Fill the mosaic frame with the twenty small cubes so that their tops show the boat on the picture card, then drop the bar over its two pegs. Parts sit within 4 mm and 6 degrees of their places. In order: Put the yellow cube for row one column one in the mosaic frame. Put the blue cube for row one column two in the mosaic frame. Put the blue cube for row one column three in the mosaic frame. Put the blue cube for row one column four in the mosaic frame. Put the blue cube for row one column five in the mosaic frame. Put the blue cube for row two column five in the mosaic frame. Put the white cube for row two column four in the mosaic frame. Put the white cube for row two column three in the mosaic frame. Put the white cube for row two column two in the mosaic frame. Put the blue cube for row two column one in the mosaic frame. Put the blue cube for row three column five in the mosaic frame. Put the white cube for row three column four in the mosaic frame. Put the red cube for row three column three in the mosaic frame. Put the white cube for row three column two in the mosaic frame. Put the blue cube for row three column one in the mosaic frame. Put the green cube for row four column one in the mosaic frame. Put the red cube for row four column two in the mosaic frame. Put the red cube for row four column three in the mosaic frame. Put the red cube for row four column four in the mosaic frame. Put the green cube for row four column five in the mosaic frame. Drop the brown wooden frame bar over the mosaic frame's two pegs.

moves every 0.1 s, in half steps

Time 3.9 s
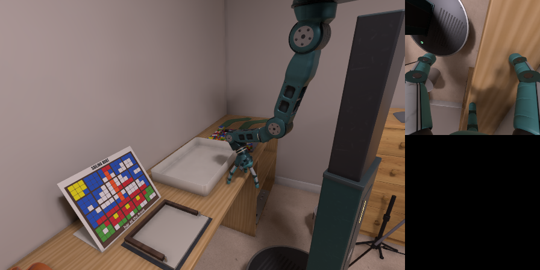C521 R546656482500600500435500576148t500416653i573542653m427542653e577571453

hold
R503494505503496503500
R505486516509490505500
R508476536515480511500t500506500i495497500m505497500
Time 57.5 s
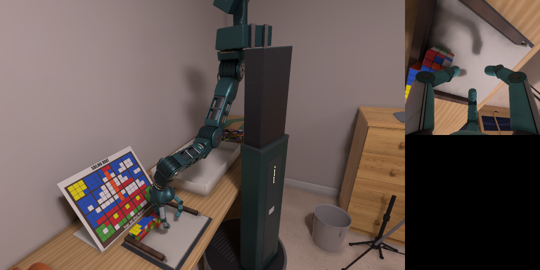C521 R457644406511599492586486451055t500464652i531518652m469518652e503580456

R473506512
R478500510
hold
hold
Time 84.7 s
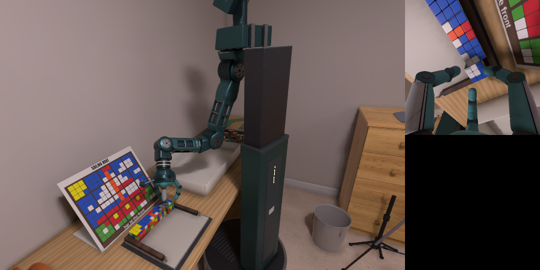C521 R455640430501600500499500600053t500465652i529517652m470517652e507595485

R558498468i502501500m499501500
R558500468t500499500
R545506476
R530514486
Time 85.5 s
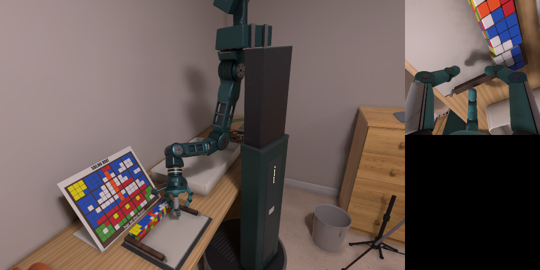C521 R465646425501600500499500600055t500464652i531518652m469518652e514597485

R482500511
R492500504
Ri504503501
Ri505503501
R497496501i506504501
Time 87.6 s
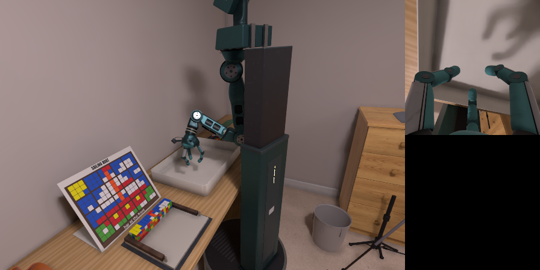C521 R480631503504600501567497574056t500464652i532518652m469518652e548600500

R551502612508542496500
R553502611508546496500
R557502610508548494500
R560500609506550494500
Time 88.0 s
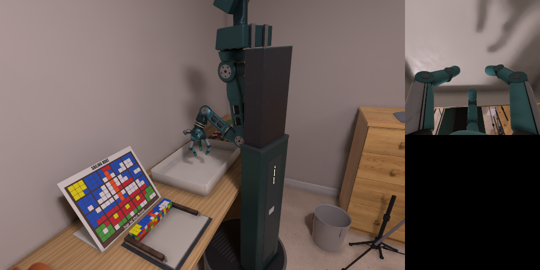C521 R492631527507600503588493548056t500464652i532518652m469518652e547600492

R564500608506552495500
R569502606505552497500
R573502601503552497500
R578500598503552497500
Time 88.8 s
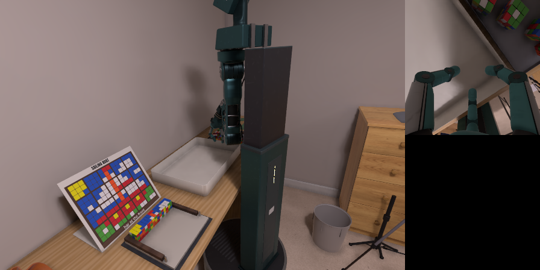C521 R526631568511599499597489476056t500464652i532518652m469518652e535601505

R602500576501530496500
R604502570501526498500
R607504565501522498500
R609504560499518497500
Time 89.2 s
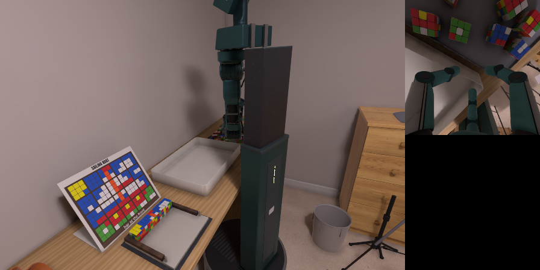C521 R548632583511599496590489458056t500464652i532518652m469518652e540600520

R613510553499512497500
R611516546499510497500
R600522534499508497500
R581526523499504497500
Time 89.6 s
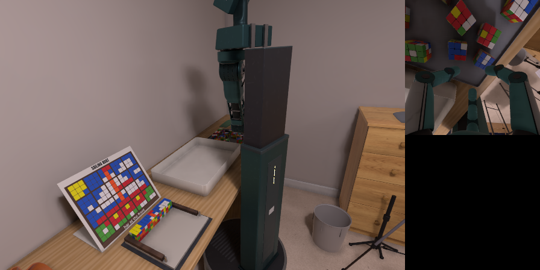C521 R572635592511599494586487450056t500464652i532518652m469518652e551595532

R552530514
R523528505
R508518502501500498500
hold
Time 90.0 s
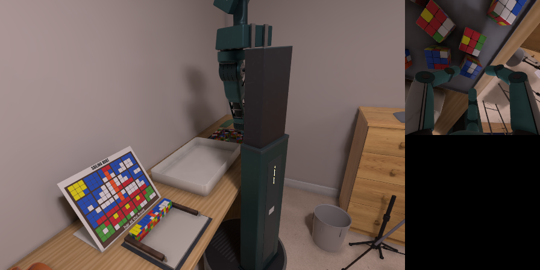C521 R579640594512599493585486450056t500464652i532518652m469518652e554593534

hold
hold
hold
R502518501
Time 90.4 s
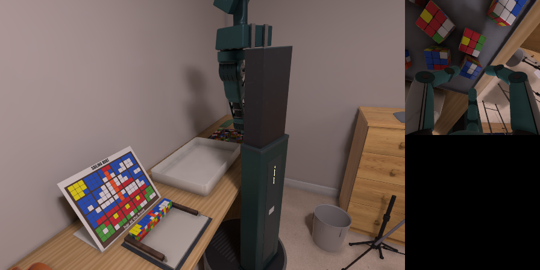C521 R579641594512599493585486450056t500464652i532518652m469518652e554593534

R503536499500502500500
R503538499
R500528500t500502500i498499500m502499500
R500518500t500504500i496498500m504498500
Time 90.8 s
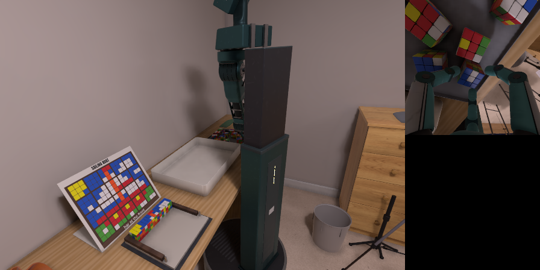C521 R580648594512599493585486449054t500465652i531518652m470517652e554594533

R500510500i496498500
R500504500t500504500i496498500m504498500
Rt500504500i499499500m500500501
Rt500501500i497498499m503498499
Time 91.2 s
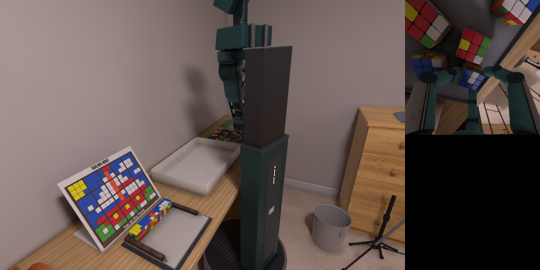C521 R580649594512599493585486449048t500469652i529516653m472516653e553594533

Rt500506498i490494496m510494496
R500496500t500510497i484491494m517490493
R500476500t500511496i483491494m517490493
R497454501500498500500i484491494
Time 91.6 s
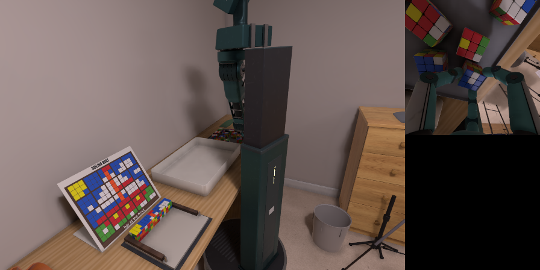C521 R580646594512599493585486449044t500470652i527515652m473515652e554594533

R489440513501494498500
R479434533499488497500
R458434560499478496500
R437436581499466496500
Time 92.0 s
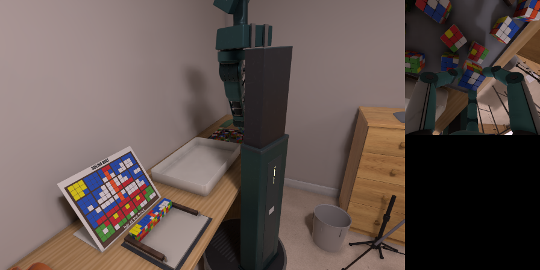C521 R573631604515599495591484461044t500471651i527515652m473515652e554591540

R420442586500460494500
R408450584502460494500
R398470577504458493500
R393486567506458494500
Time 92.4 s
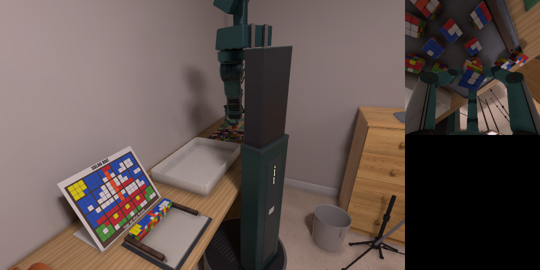C521 R553623622521598502597479491044t500471651i527515652m473515652e547582555

R388496555508456494500
R384498543510456495500
R380498529514454494500
R378496516518452495500
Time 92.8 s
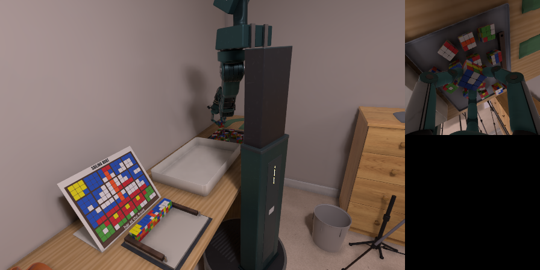C521 R527622631523596518594473522044t500471651i527515652m473515652e535579561

R378496501520450498500i484492494m517491493
R376496486520446498500i484492494m517491493
R381494473522444496500i484492494m517492493
R383496459524442497500i484492494m517492493
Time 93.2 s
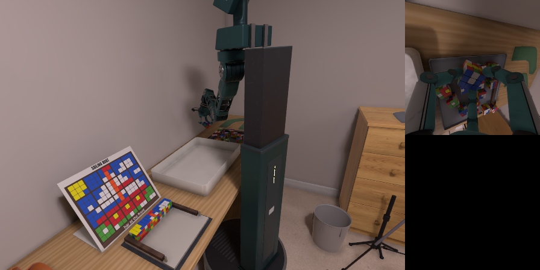C521 R503621629515591538580466549044t500471651i527515652m474515652e523583554

R387496446526440498500i484493494m517492494
R395494435526436496500i484493494m517492494
R405494424529434494500i483493494m517492494
R413496416529434494500i483493494m517492493
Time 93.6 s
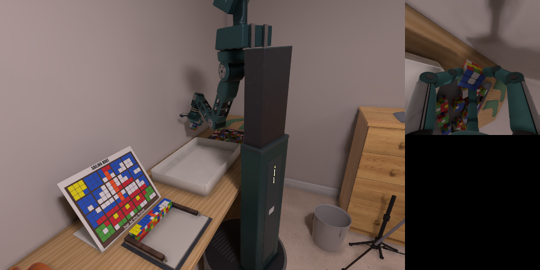C521 R477620613491579561544448574044t500471651i527515652m474515652e517591540

R421498410530432493500i483493494m517492493
R431496407530432491500i483493494m517492493
R442496404529432488500i483493494m517492493
R448498404530432484500i483493494m517492493
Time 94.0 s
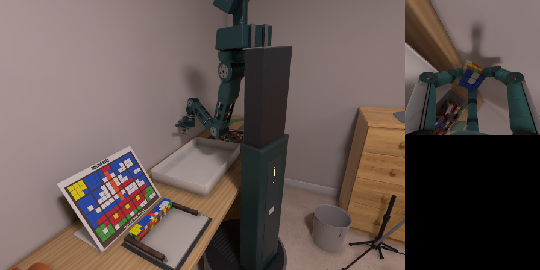C521 R462618593464566566500430571044t500471651i527515652m474515652e519597524

R457500405531432482500i483493494m517492493
R464498407529432482500i483493494m517492493
R470498409529434480500i483493494m517492493
R476500411529434480500i483493494m517492493
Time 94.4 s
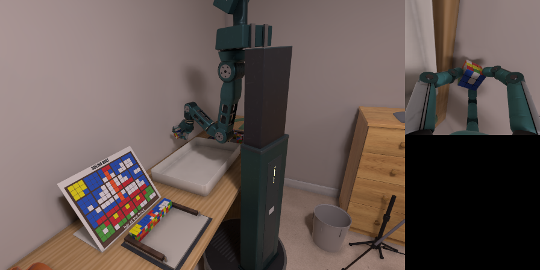C521 R453618572442559556459419543044t500471651i527515652m474515652e524600512

R480500412528434477500i483493494m517492493
R483500415529434475500i483493494m517492493
R484500419529436475500i483494494m517492493
R487500421529434475500i483494494m517492493
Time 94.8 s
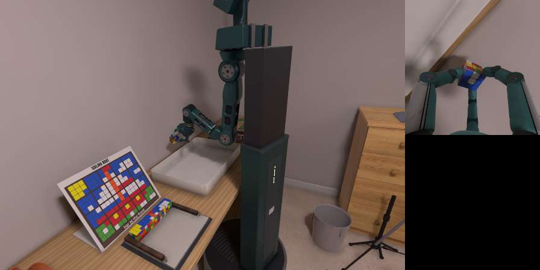C521 R449618553430561537434425498044t500471651i527515652m474515652e529601506

R489502423527434475500i483494494m517493493
R490502426527434475500i483494494m517493493
R492502426527434475500i483494494m517493493
R492502426525434474500i483494494m517493493
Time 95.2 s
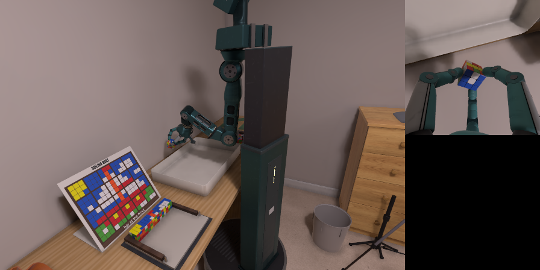C521 R447619536430570514434444450044t500471651i527516652m474515652e532601504

R491502428523434474500i483494494m517493493
R491502428523432474500i483494494m517493493
R491504428520432475500i483494494m517493494
R492504426519432474500i483494494m517493494
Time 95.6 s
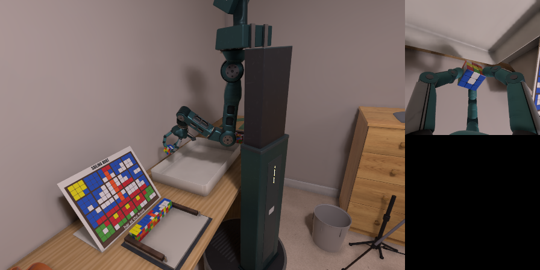C521 R446620519443582494461466414044t500471651i527516652m474515652e528601504

R492504424519430474500i483494494m518493493
R492504420518430476500i483494494m518493493
R493504416516430476500i483494494m518493493
R494504412514430475500i483494494m518493493
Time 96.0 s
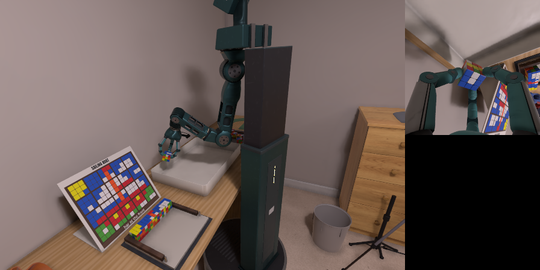C521 R444621501467593481506482402044t500471651i527516652m474515652e521600502

R495504402512430475500i483494494m518493493
R496504392512430476500i482495494m518493493
R501504383509434478500i482495494m518493493
R507504378509440480500i482495494m518493493
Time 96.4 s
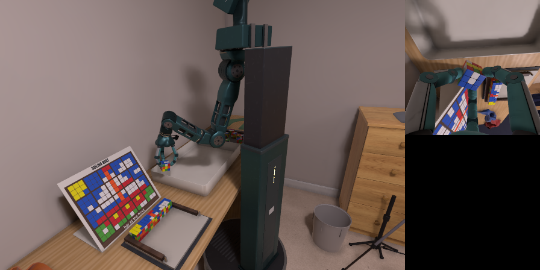C521 R445622477495598480551486415044t500471651i527515652m474515652e511598495

R516504375510446482500i482495494m518493493
R523504375508454488500i482495494m518493493
R530504377505464491500i482495494m518493493
R537506382504470493500i482495494m518493493
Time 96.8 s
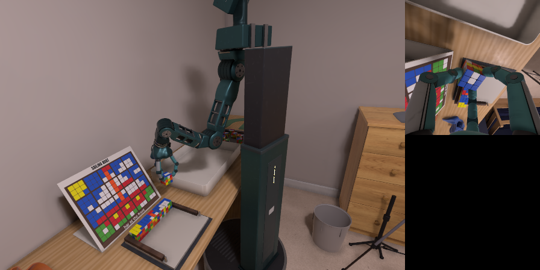C521 R451623450510599488574485435044t500471651i527515652m474515652e506594483

R547512385505474497500i482495494m518493493
R551518392504478499500i482495494m518493493
R548524408502484501500i482495494m518493493
R542530427500488500500i482495494m518493493
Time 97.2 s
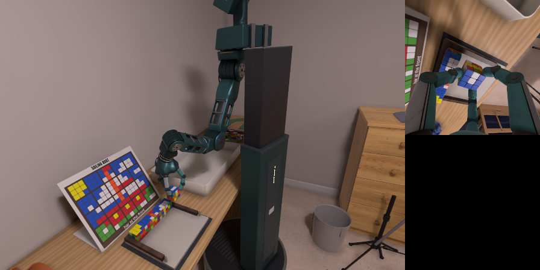C521 R461628428512599493583487447044t500471651i527515652m474515652e508591472

R528532458i482495494m518493493
R514532481498498499500i482495494m518493493
R504522495i482495494m518493493
Rt500509497i482495494m518493493
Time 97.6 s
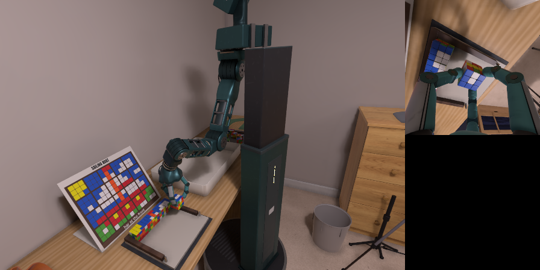C521 R464634423512599493584486448044t500471651i527515652m474515652e510591470

R500500500500500500500i482495494m519493493
Ri482495494m519493493
Ri482495494m519493493
Ri482495494m519493493
Ri482495494m519493493
Ri482495494m519493493
Ri482495494m519493493
Ri482495494m519493493
Ri482495494m519493493
Ri482495494m519493493
Ri482495494m519493493
R500504500i482495494m519493493
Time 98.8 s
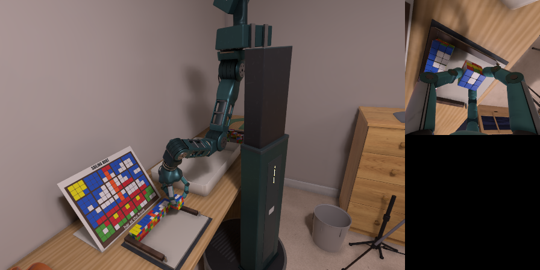C521 R464634423512599493584486448044t500470652i527515652m474515652e510591470

R500524500i482495494m519494493
R499544502500498500500i482495494m519494493
R501546503i482495494m519494493
R501538503i482495494m519494493
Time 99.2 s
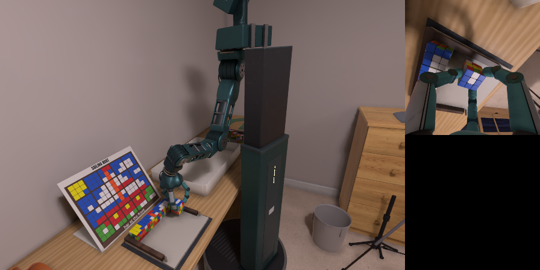C521 R464640424512599493585486449044t500470652i527515652m474515652e511591471

R503528505i482495494m519494493
R504518508t500506498i486496496m515495495
R503512505t500502500i495499499m505498499
R501506503t500499500i501500500m499500500
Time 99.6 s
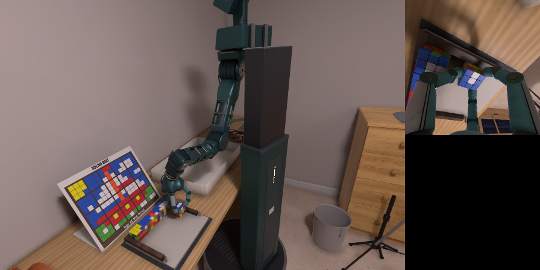C521 R465646425512599493585486449045t500470652i527516652m473515652e512592472

Rt500499500
R500496500t500498500i501501500m499501500
R500474500t500498500i502501500m499501500
R505454497t500498500m498501500
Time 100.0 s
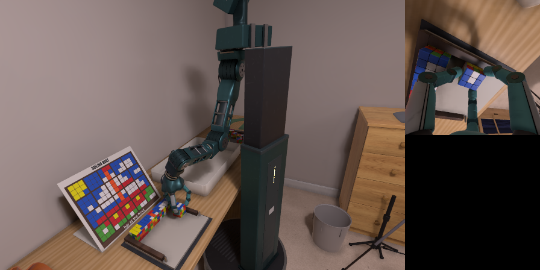C521 R465644425512599493585486449050t500468652i529517652m471517652e512592472

R524464483
R546484466t500498500m498501500
R557496459t500498500i501501500
R556500461t500498500
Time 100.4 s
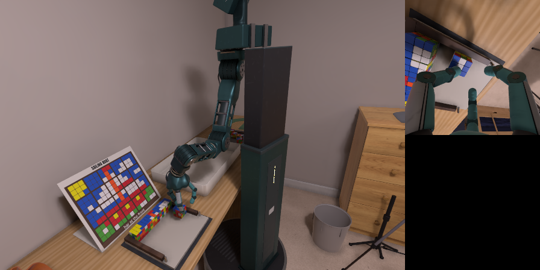C521 R472639420512599493585486449053t500466652i530517652m469518653e515592469

R543508471
R527514481
R513524492
R501528498
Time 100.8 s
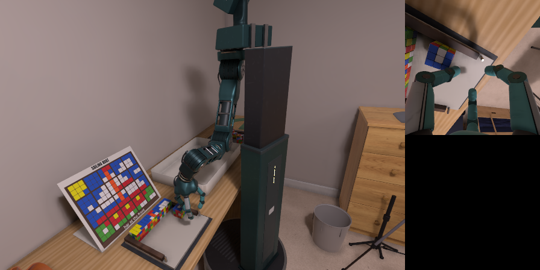C521 R480642414512599493585486449055t500464652i531518652m469518653e517592468

R481520513
R466506523
R465500525
R469500519
